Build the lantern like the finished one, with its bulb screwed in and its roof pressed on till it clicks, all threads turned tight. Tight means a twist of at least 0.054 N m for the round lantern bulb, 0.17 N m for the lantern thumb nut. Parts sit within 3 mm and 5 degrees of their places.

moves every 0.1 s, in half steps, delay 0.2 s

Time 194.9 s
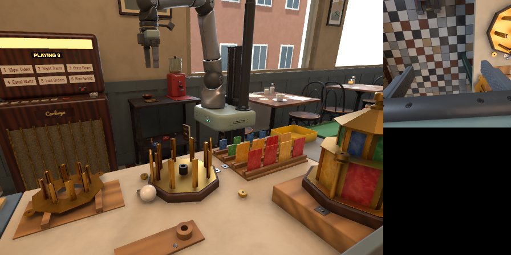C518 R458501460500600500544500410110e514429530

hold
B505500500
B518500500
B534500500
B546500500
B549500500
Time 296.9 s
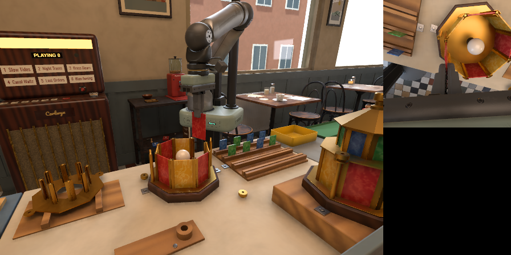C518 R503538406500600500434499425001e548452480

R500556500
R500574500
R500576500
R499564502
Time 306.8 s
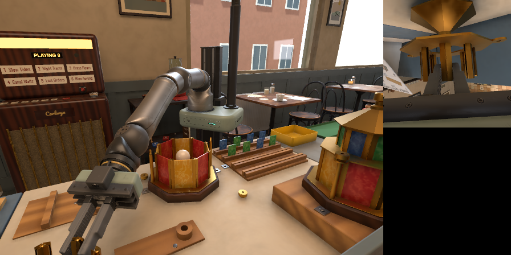C518 R456558302489535407599499488017e484512441

R497500497
R494506498497500501500
R494514498
R497522497
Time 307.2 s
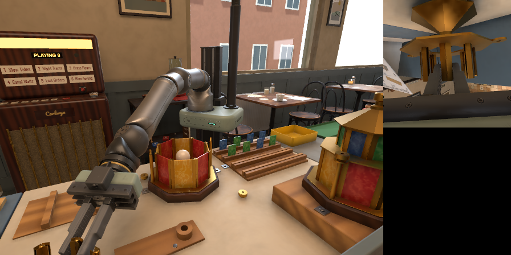C518 R456558302489535407599500488017e484512441

R499524497
R499522497
R499514497
R499510497
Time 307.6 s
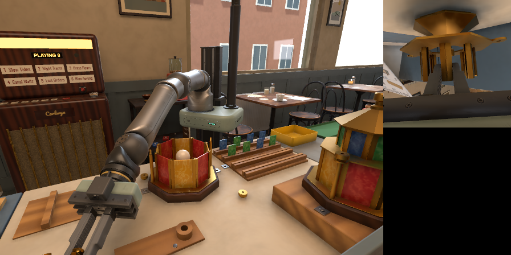C518 R455564302488534407599500488017e484517441

R498502499
R495496507500498500500
R493494512502496501500
R489492517502496501500
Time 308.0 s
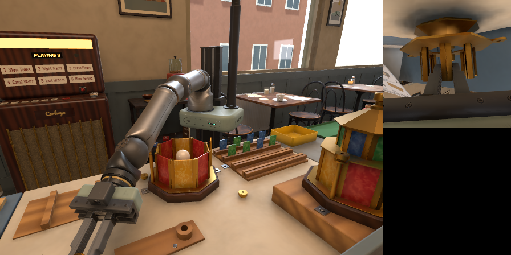C518 R455566303489535407599500488017e484519441

R486494521502494501500
R485492524504492499500
R481492529504490499500
R476492532504488499500
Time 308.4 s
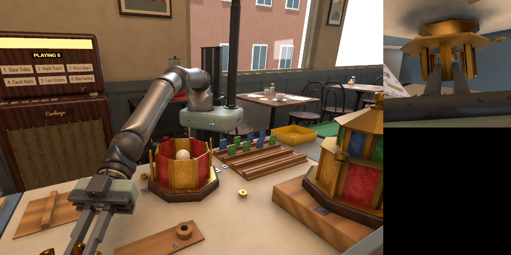C518 R453565307493538408600501492017e483511442

R466492535506486500500
R460490539506484502500
R457490544506482502500
R456492546506482500500
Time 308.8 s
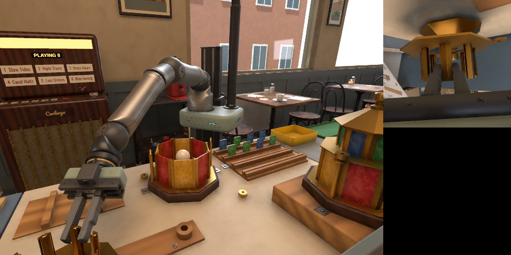C518 R447564315503543410600500503017e477503444

R458492546504482501500
R460494547501484503500
R465494549500486500500
R468496552498488499500
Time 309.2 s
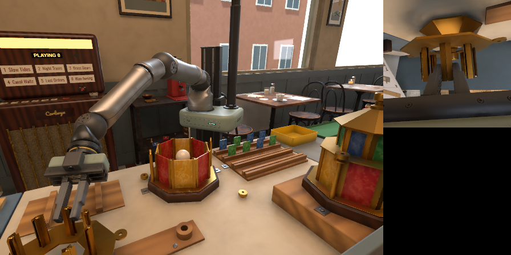C518 R438563325515548413598501518017e470499448

R471496551498488499500
R475496546498490499500
R481496542498492499500
R484496539498494499500
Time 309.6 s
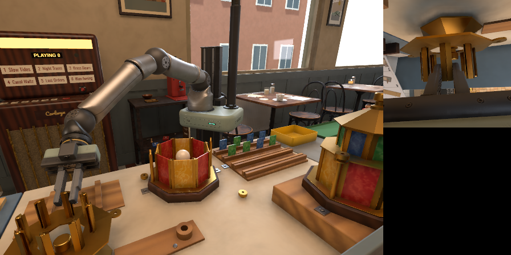C518 R431563337523549416596501527017e463494453

R487496531498496499500
R491496524498496499500
R495496519
R495498515
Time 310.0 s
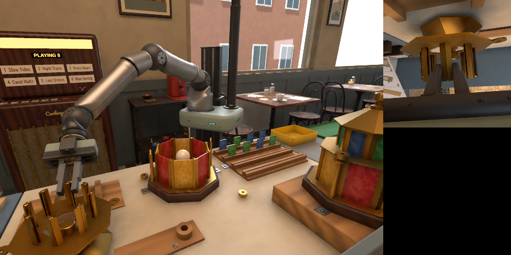C518 R428562344527549417595501531017e460491457

R495496509
R499496504
hold
hold
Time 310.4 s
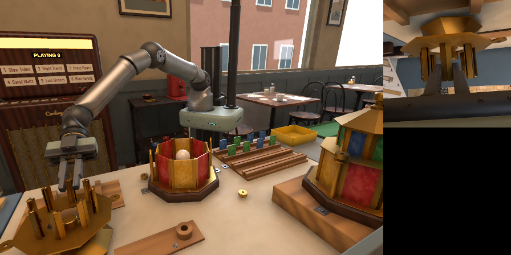C518 R427562347528549417595501532017e459489458

hold
R504498495
R510498489
R514498486
R512496485
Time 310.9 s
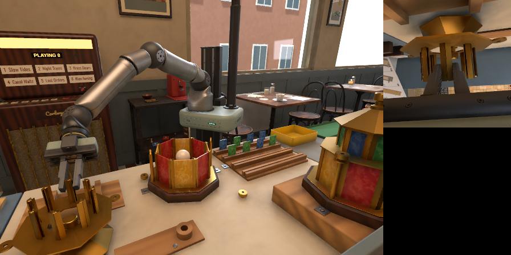C518 R428563346528549417595501532017e459489458

R508490490
R506482496
R503464499
R500444500
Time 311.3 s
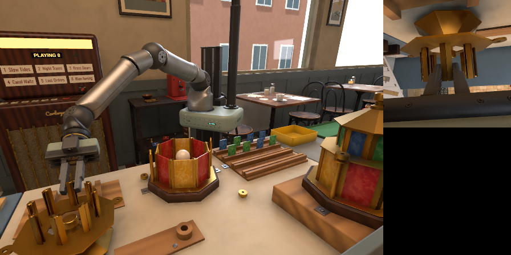C518 R430562344528549417595501532017e460490457

R500426500
R503416503
R515416516
R531428532
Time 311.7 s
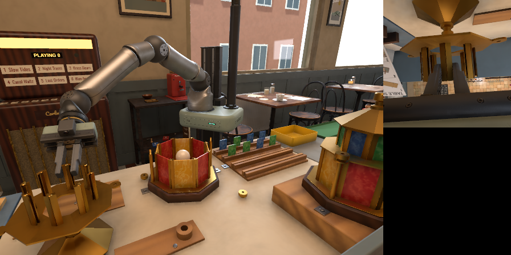C518 R430549344528549417595500532017e462483458

R548448549498504499500
R564470563498510499500
R575486574500510500500e549410552
R576496578501510498500e550424550
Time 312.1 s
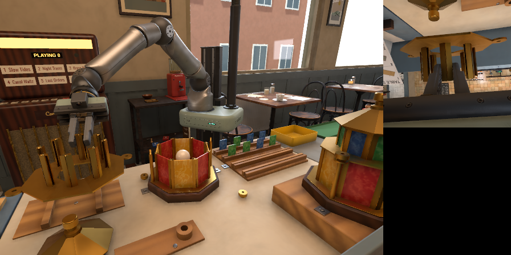C518 R439535352525549416596501529017e468467466

R577500576501510498500e547434553
R576500578500510500500e544440554
R579498577500510500500e547446553
R577500576499512497500
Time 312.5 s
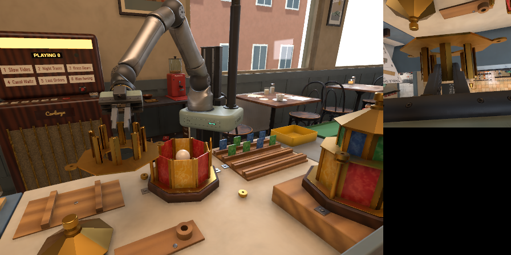C518 R455535370518550415598500521017e479449478

R577500576499512497500
R575498576498510499500
R574498573498508499500
R571500568498508499500
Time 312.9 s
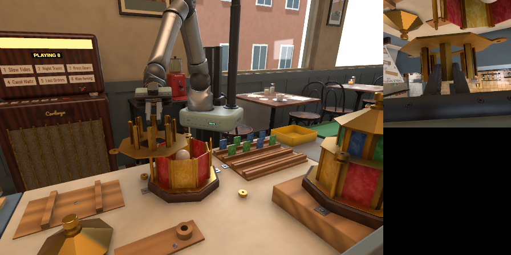C518 R473535387510550414599500511017e490438489

R557504554498506499500
R541510538498504499500
R522520521e519502494
R511524510e517508476
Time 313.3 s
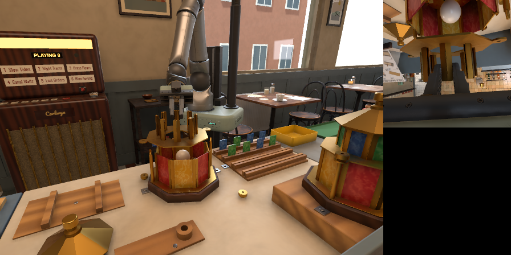C518 R487536401505550414600500505017e500432499

R504516501
R500502500
hold
R500498500497500501500
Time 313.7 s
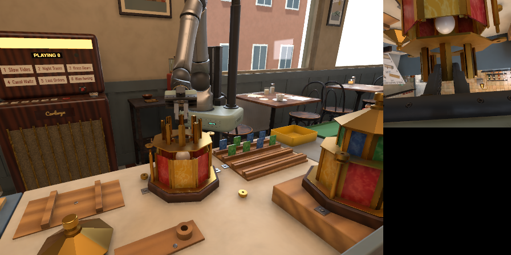C518 R489540403505550414600500505017e503433497

R500498500
hold
hold
hold
R500500500
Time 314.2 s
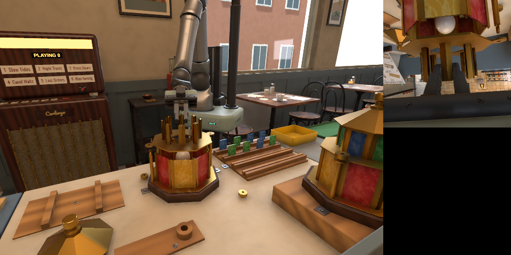C518 R489540403504550413600500505017e503433497

R500504500
R499508502e508506488
R501508503e513506488
R504508501e511506487
R500508500498502499500e509506486
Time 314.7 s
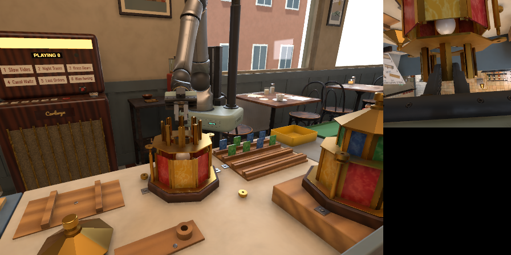C518 R489541403504550413600500505017e504433495

R500510500e509506486
R500508500e509506486
R500508500e509506486
R500508500e509506486
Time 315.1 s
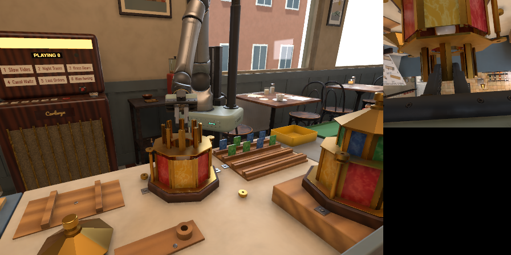C518 R489544403504550413600500504017e506435492

R500508500e509506486
R500508500e509506486
R500506500e508506488
hold
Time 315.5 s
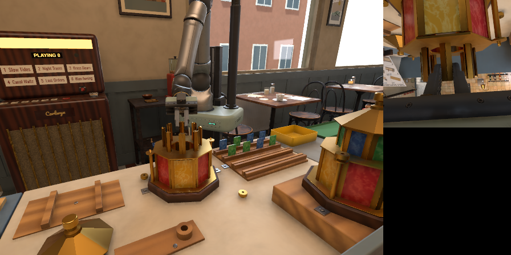C518 R489546403504550414600500504017e508436489

hold
R500498500
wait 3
R500500500500500500517
hold
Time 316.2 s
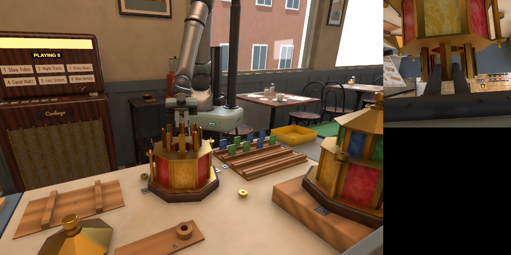C518 R489547403504550413600500504017e509437488

hold
hold
R500500500
R500486500
R500468500e511484529
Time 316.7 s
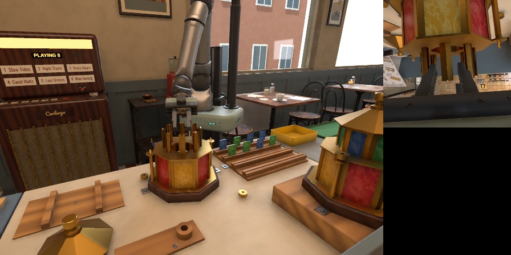C518 R489547403504550413600500504034e509437488

R499444502e508474554
R498428499
R488438498501498503500
R484460492503496503500
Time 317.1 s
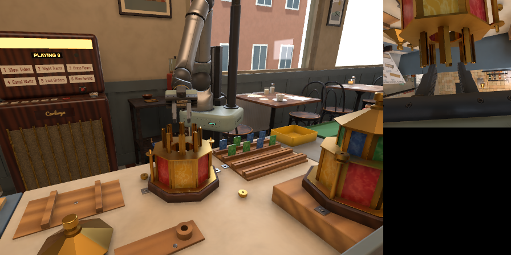C518 R489538403504550413600500504034e510433495

R481482489511490510500
R479494493520480520500
R475502493525474526500
R471510492527470527500
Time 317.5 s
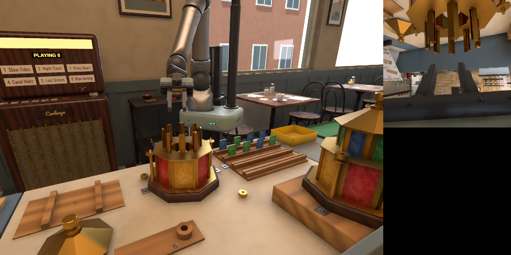C518 R485530402506555417599506511034e507430504

R471514492527466527500
R469516491527464527500
R469516493529460525500
R468518495530456523500
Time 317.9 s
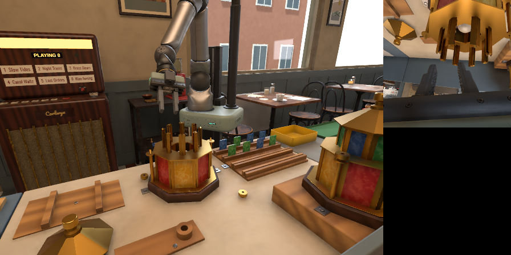C518 R479532400511572431591521536034e504431502

R468518495530452522500
R466518494529448519500
R465520496529448515500
R467520497528446510500
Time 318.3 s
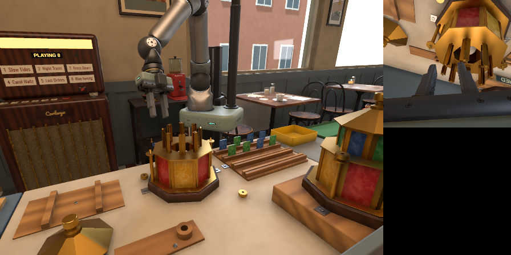C518 R472535398517587454568523569034e504435491

R472522496525446507500
R474524495523448502500
R474526495522452499500
R478526496515466499500
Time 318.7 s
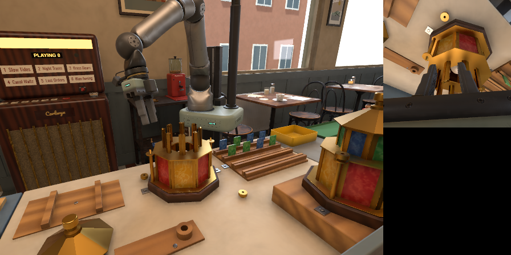C518 R465540397524595482532510594034e499444476

R484526496507480498500
R483540494503492499500e489532473
R478562490e488538468
R486584491e486540469
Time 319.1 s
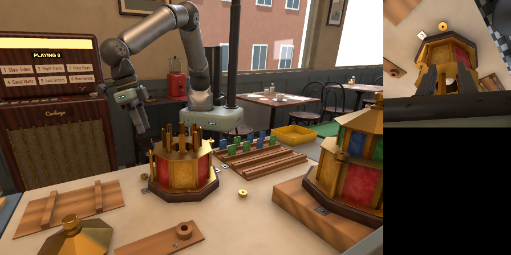C518 R460546396527596497510500600034e493454467

R492596497e486540469
R496600499e487542470
R498594499
R500570500
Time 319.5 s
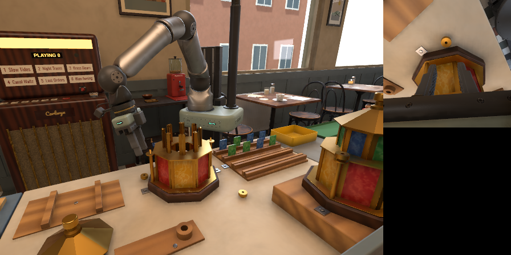C518 R457565395527596498510500599034e490463459

R502546501
R499522502
hold
hold
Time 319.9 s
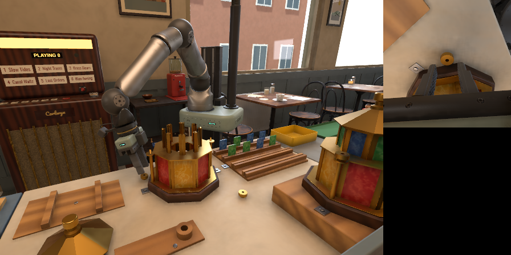C518 R457579395527596498510500599034e487471455

hold
R503512499
R503522499
R502526501
R500522500
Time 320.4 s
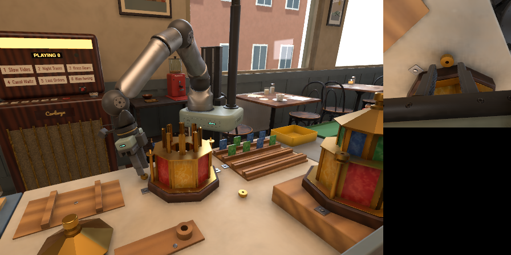C518 R457580395527596497510500599034e487471454

R500514500499498502500
hold
R502500501500500500500
hold
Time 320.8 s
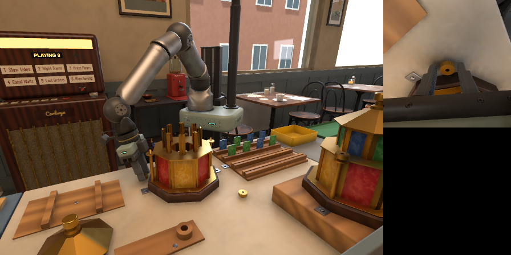C518 R457585395527596497510500600034e486474453

R500500500500500500466
hold
hold
hold
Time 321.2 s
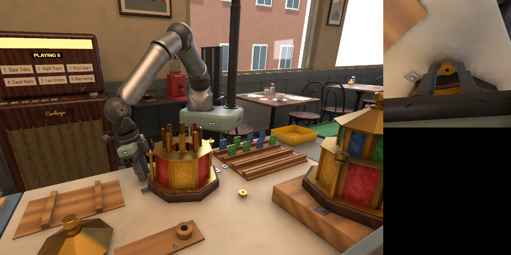C518 R458585395526596497510500600022e486474453

R500496500
R500480500
R500460500
R500434500e515468516
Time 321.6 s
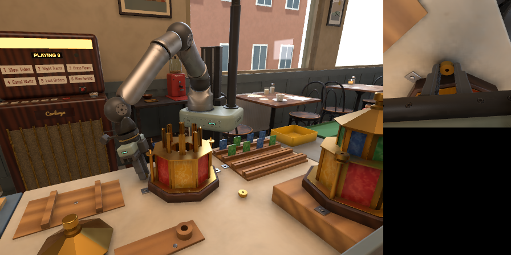C518 R458584395526596497510500600022e486473453

R500412500e519458524
R504402495e516458527
R506404489e515464524
R510424484e514476515
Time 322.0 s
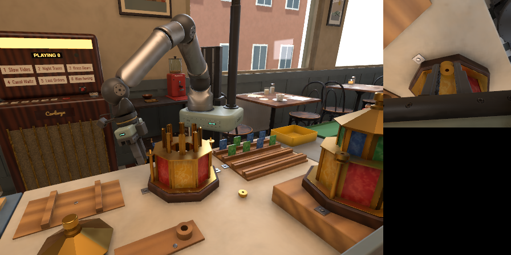C518 R458568395526596497510500600022e489466457

R512446483500498500500
R512466483500486500500
R512476485499472502500
R512480485501456503500
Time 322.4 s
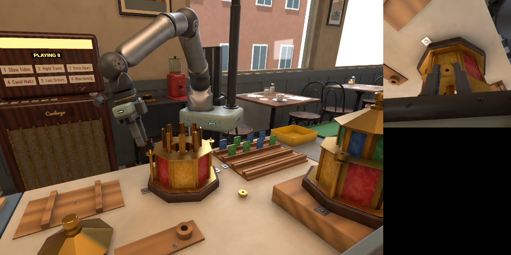C518 R460553391526596498508500600022e492461461

R514480484501444503500
R516482480500440500500
R516482478501440498500
R517486476501444498500e501534475
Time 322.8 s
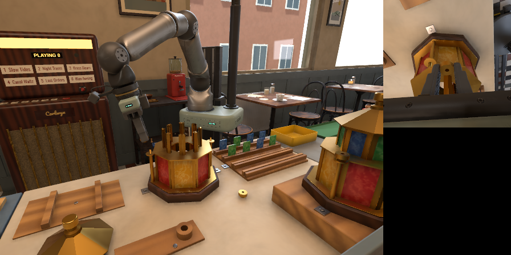C518 R463548388524597507472500596022e491463459

R517488476501448496500
R516496480501462496500
R509508486501478498500
R507520492
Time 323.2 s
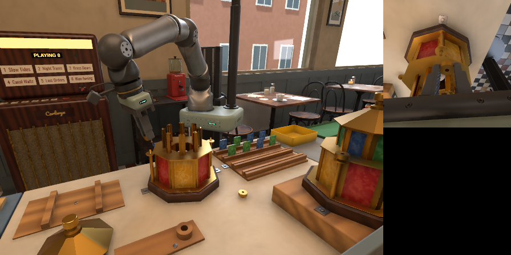C518 R467545383521596517435500576022e491470454

R504526495500498500500
R501518498
R500506500
hold
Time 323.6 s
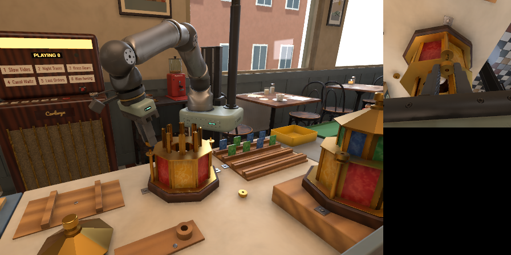C518 R468550381520596519430500572022e490474452

hold
hold
R500504500
R498510499
R498512499
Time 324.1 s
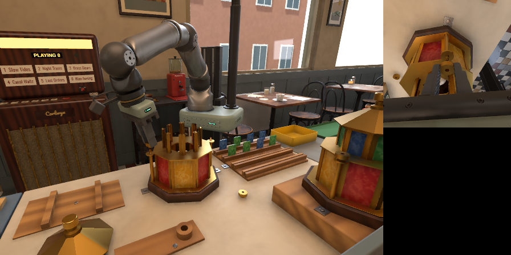C518 R468550381520596519431500572022e490474452

R500510500
R499510502
R500512500
R500512500
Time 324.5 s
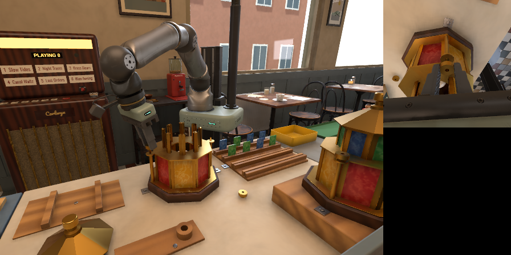C518 R468552381520596519431500572022e490475451

R500510500
hold
hold
R500500500
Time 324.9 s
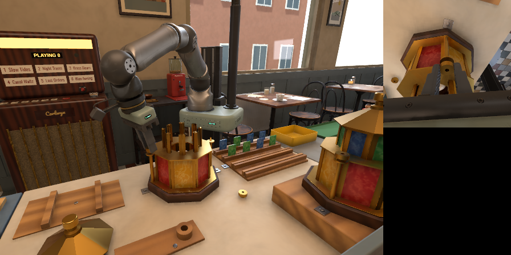C518 R468554381520596519431500572022e490476451

hold
hold
hold
R500500500500498500510
hold
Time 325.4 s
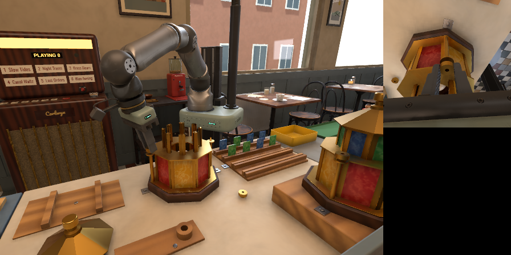C518 R468554381520596519431500572021e490476451

hold
R500500500500500500500
R500502500497500501500
R500504500493500508500
R500504500486500514500
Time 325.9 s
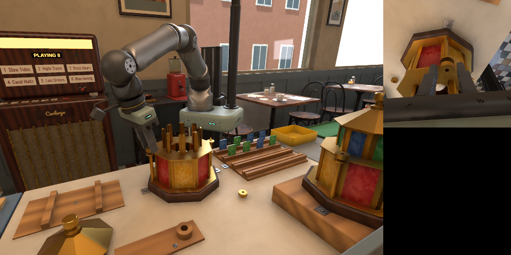C518 R468554381520596519431500572031e490476451

R501502498482500519500
R496500499479500522500
R499498497482500519500
R498498499487500512500
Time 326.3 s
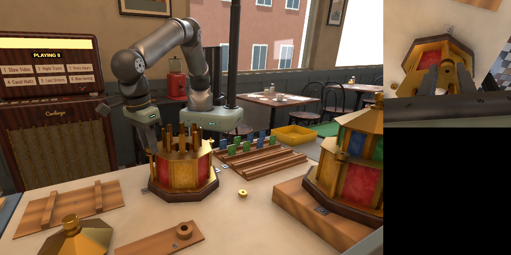C518 R468555381510599510431500572031e495469454

R498500499494500506500
hold
hold
hold
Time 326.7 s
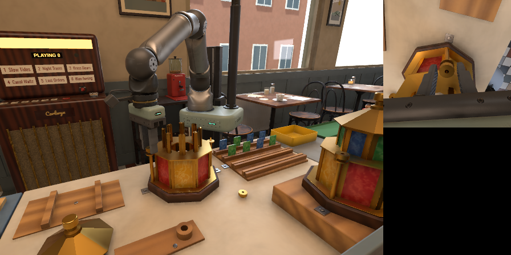C518 R467555381500600500431500572031e500462458

R500500500500500500468
hold
hold
hold
